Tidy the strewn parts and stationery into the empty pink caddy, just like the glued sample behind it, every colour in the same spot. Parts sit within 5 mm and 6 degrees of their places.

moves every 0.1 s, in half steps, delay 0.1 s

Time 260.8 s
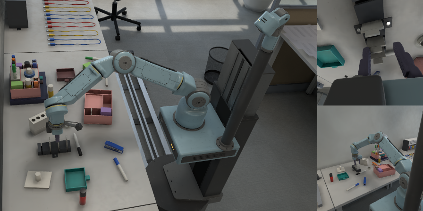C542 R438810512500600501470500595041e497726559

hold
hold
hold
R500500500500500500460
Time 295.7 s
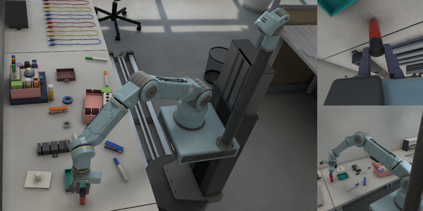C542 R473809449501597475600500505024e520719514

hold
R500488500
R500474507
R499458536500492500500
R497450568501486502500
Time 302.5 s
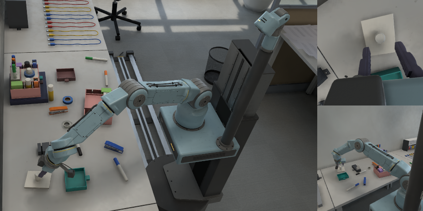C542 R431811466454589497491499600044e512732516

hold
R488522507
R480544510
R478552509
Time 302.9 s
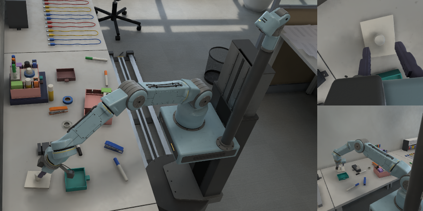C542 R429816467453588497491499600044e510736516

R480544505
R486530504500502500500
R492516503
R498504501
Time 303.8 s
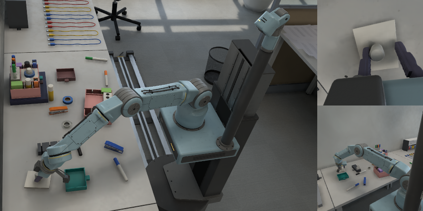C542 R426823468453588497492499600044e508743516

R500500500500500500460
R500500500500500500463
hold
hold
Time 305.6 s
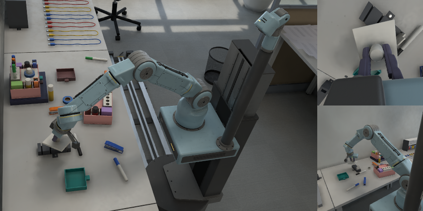C542 R439797506467593515544501590023e517707533

R539476615502540496500
R537480616502540496500
R539484615503540498500
R539488619506540499500e519468538
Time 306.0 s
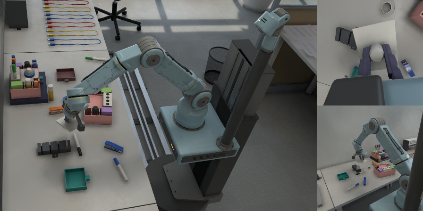C542 R447791530475594524568499573023e523696542

R538492618507540500500
R538496618506540501500
R539504615507540503500
R538512613508538502500
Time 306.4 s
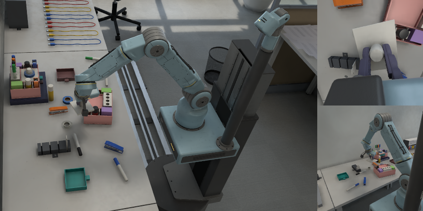C542 R456789556484593534587497549023e527690549

R537524609509540504500
R534534599510540505500
R523540568509532504500
R512538535507520503500
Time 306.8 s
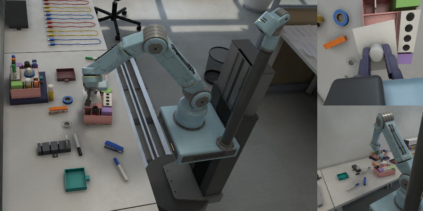C542 R465795582494589545598498518023e524692551

R505522511504510502500
hold
hold
R499518498
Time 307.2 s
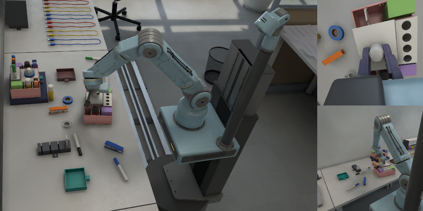C542 R466799584496588547599499511023e522694550

R499538498
R500540500
R500528500
R500514500
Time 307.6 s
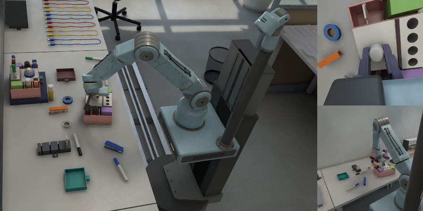C542 R466806584496588547599499511023e519698548

hold
hold
R500502500500500500510
R500502500500500500507
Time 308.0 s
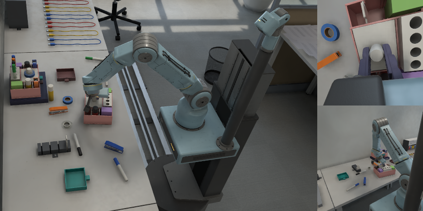C542 R466807584496588547599499511024e518698548

hold
hold
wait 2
R500484500
R499468498
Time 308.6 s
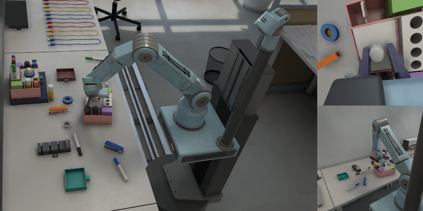C542 R466807584496588547599498511030e519698548

R496452498e522472517
R496448498
R500466500
R502490499
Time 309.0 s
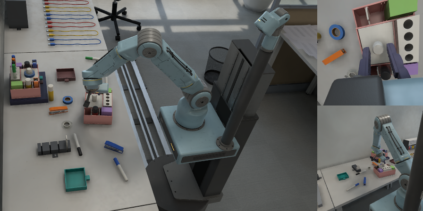C542 R465797584496588547599499511030e523692551

hold
hold
R476498510494506501540
R447498521487514506540
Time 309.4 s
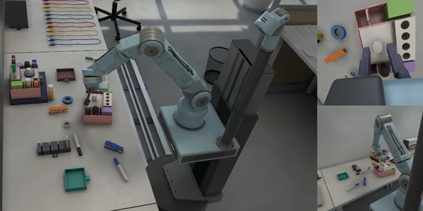C542 R465797584496588547599499511030e522693552

R415496537478524509540
R394494542470532509500
R388504547465538508500
R390522543463540509500
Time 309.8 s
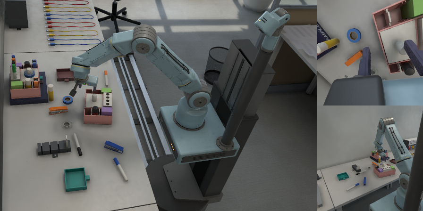C542 R449796591498594534600504494067e515698563

R406554535464540506500
R425580528466540502500
R454582517473532503500
R482564504482520502500
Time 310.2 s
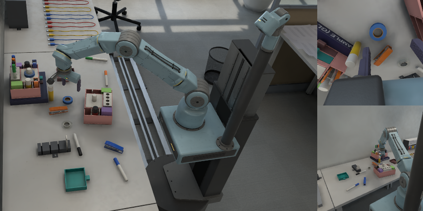C542 R427809599501600506591501460071e498723581

R496534498491510501500
hold
R502502499
hold
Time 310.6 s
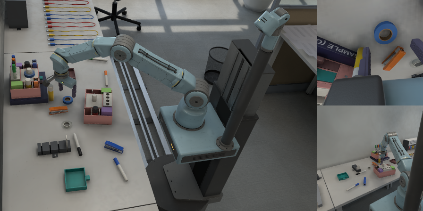C542 R426815599501600500588499453071e497726583

R502504499
R503522498
R508544495
R508554495
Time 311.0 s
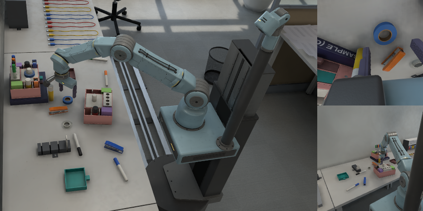C542 R427818599501600500589499454071e496727583

R507550496e493522507
R503536498
R503520501
hold
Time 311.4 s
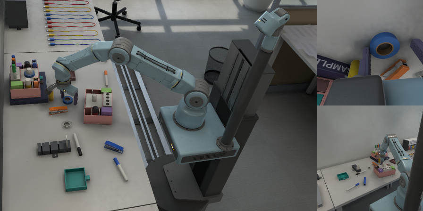C542 R428827598501600500589499454071e495731584

R502502499
hold
hold
R500500500500500500460
R500500500500500500460
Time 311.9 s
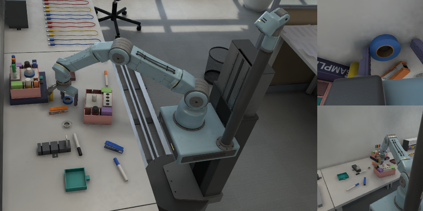C542 R429828598501600500589499454071e495731584

R500500500500500500460
R500500500500500500460
R500500500500500500460
R500500500500500500490
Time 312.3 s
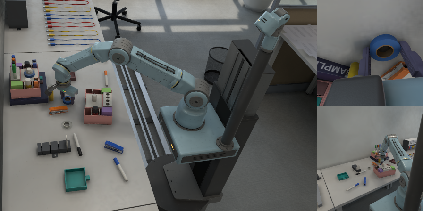C542 R429828598501600500589499454050e495731584

R500500500500500500490
R500500500500500500490
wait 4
R500486500
R502470499
R514446496500504500500
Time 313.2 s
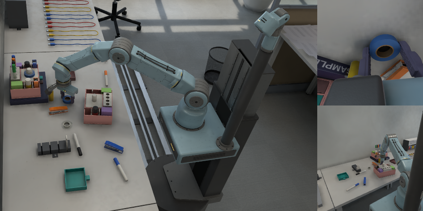C542 R429826598501600500589499454050e495730583

R528428492500506500500
R548414486500508500500
R567412482500512500500
R580416476500512500500
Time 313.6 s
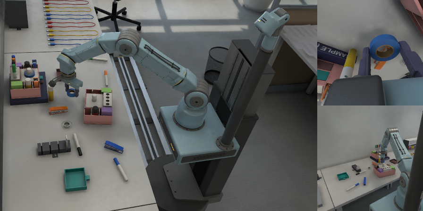C542 R438807595500600500585500448050e505711580

R587424474499512498500
R596444473501512497500
R598466472499512498500
R573496478500510500500e544458491
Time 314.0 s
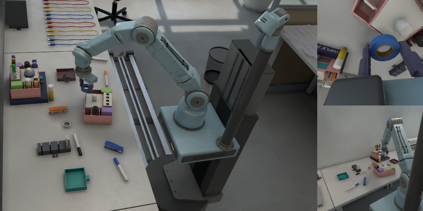C542 R459795589500600500581500441050e521692574

R540518489500508500500
R517520497
hold
hold
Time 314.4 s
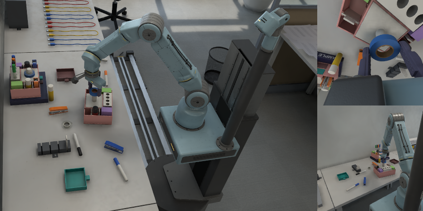C542 R464797587500600500578500438050e523690574

hold
R500508500
R499520498
R499530498
R502536499
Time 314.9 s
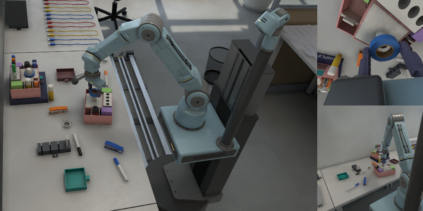C542 R464800587500600500579500438050e520692574

R502538499
R500538500
R500530500
R500520500
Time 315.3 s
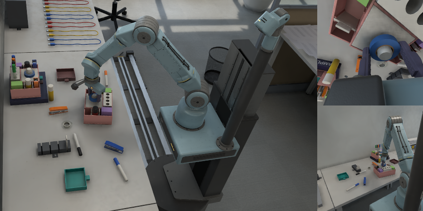C542 R464808587501600500579500438050e516696575

R500508500
hold
hold
R500502500502500499510
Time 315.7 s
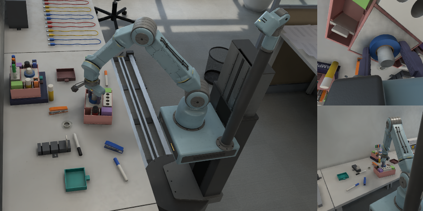C542 R464810587500600500579500438050e516697575

R500502500502500499507
hold
hold
hold
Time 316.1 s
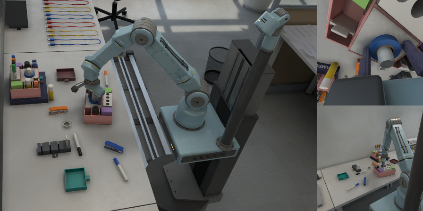C542 R464810587501600501579500438057e516697574

hold
R498482501
R493464500500502500500
R470462486500510500500
R439470470500518500500
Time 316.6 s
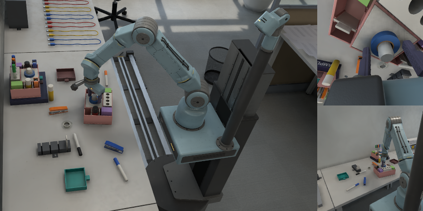C542 R463805587501600501578500437057e517695573

R411482463500522500500
R396492466500526500500e449558478
R390504472500528500500
R389512473500528500500
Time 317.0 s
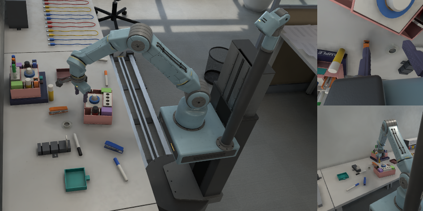C542 R443802580501600501565500424057e507707567

R401520477500524500500
R409526479499522503500
R426532483499520503500
R449536487500518500500
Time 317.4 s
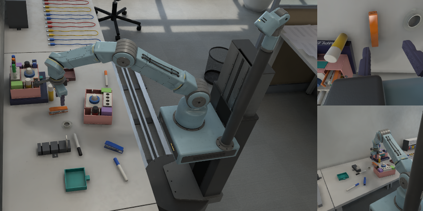C542 R424805576501600501551500414057e498722565

R472532494500512500500
hold
hold
R500500500
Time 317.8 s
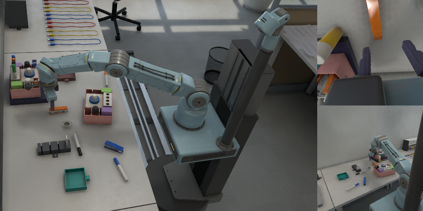C542 R417811574501600501543500410057e493734565

hold
R501512497500500500483
R504534495
R505550492
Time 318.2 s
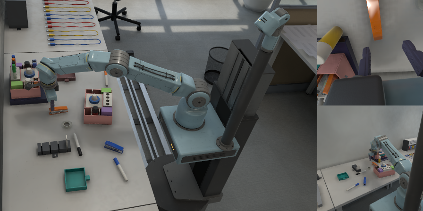C542 R417812574501600501543500410055e493734564

R503552493501500502500
R501544494
R502528496
R502512499
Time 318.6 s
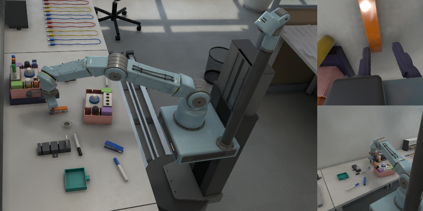C542 R417824572501600501543501410040e491739563

hold
hold
hold
R500500500500500500460
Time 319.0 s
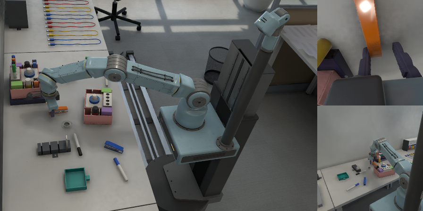C542 R418824572501600501543501410040e491739563

hold
hold
hold
hold
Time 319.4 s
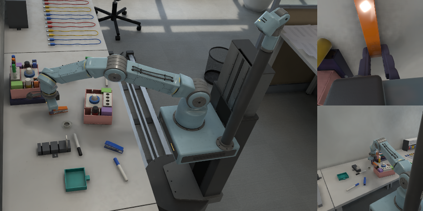C542 R418824572501600501543501410019e491739563

hold
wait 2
R500486500
R500472500497498499500
R507456503483488499500
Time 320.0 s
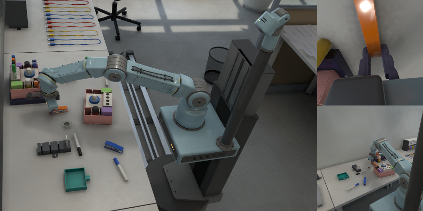C542 R418822572501600501543501410019e492738563

R515448509467476500500
R528442518455468500500
R536436524447462502500
R542438530445462506500
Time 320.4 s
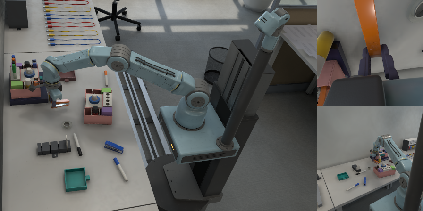C542 R421813574502598480557482419019e494730574

R546438532444462509500e530472613
R547444534445464513500
R548448536442468517500
R550450539442470520500
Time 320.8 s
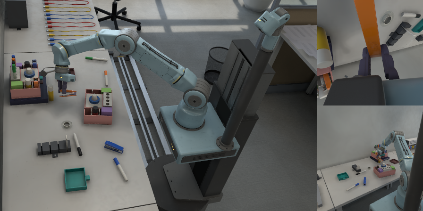C542 R432798581507580440579459455019e502723603

R551452541442472524500
R553456543441476527500
R555460546440478528500
R553468547443482529500
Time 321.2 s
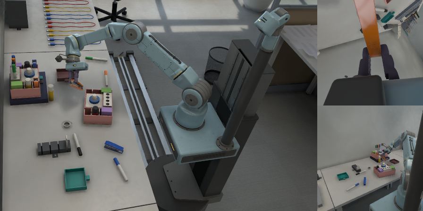C542 R443788590509549413592464489019e511727623

R553474547442486532500
R551484548441490534500
R545498542445494532500
R530508529457496525500
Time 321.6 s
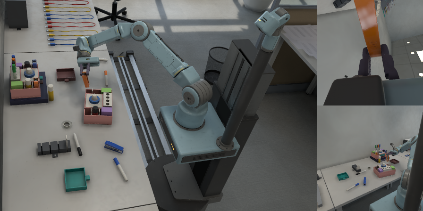C542 R453783598510515402598484508019e517735637

R516514514470498516500
R504510502485500507500
hold
hold
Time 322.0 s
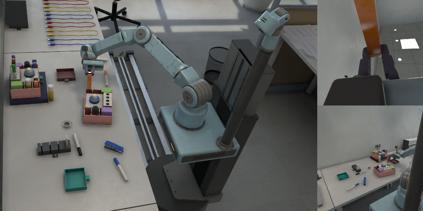C542 R457785602511492401599500511019e521747645

hold
hold
R501510497500500500508
R501522497e502516503
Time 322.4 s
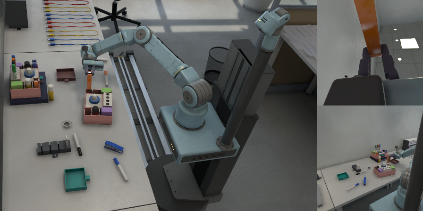C542 R457786602511492401599500511019e521747645

R501536497e499530506
R500546500
R499550498
R501552497
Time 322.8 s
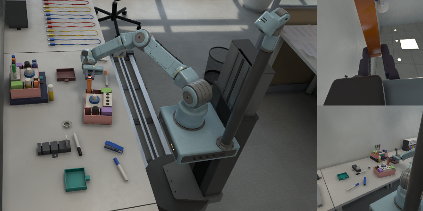C542 R457795602511492401599500511020e520755646

R501554497
R501550497
R499534498
R500518500
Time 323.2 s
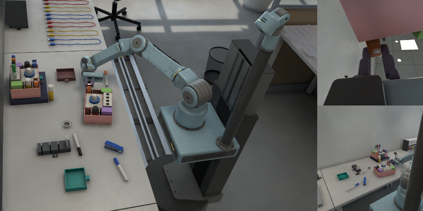C542 R457805601511492401599500511020e518763645

R500508500
hold
hold
R500502500501500502510
R500502500501500502506
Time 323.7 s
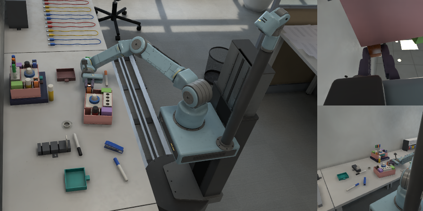C542 R457806601511492401599500511020e518763645

hold
hold
hold
hold
R498476501500500500516
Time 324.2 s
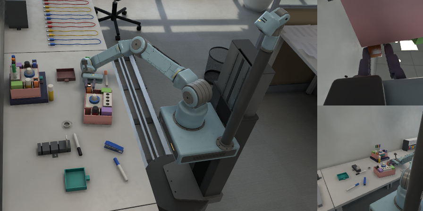C542 R457806601511492401599500511026e518763645

R495452503502500503500
R495442492512500516500
R493446474523500530500
R493448450531498542500
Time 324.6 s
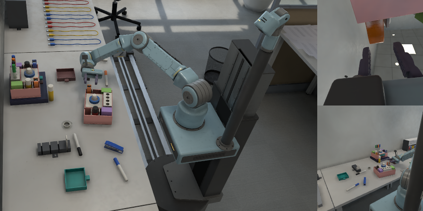C542 R456797600511500401599508511042e519755645

R492450430535494549500e506400472
R493460417537492548500
R493468413537488548500
R492474408539484547500
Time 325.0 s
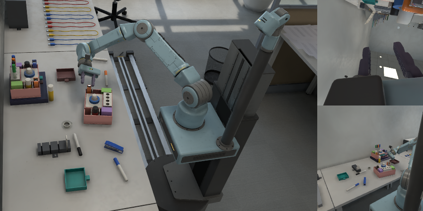C542 R454786582511533406587541525042e519729636

R492480408539482544500
R493484405539478544500
R494488407537476541500
R492494408538472538500
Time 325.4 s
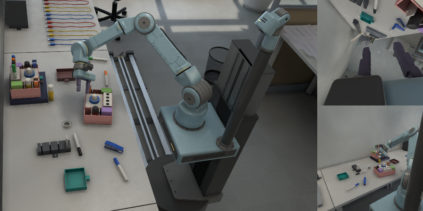C542 R453783561509562422564556552042e517713620

R492496408538470538500e488452413
R492500404539466537500e486460405
R494504407539466532500
R494508407541464528500
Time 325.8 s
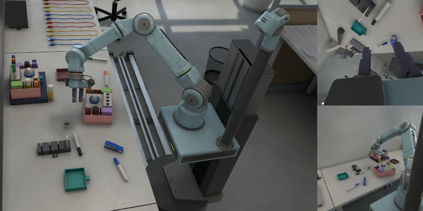C542 R451783541506584446532550580042e514704599

R493514410539462525500
R492520411540458522500
R493528413542458518500
R494538422543458516500
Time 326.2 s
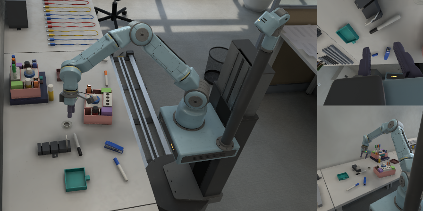C542 R449787522503597475498525597042e510703574

R493548436541458512500
R495548461530466507500
R498538485521478503500
R499520498511490503500
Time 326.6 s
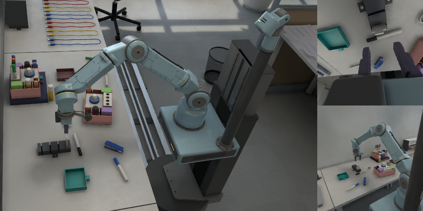C542 R448796512501600498473502596042e507708558

R500506500
R499500503500500500500
hold
R500500500
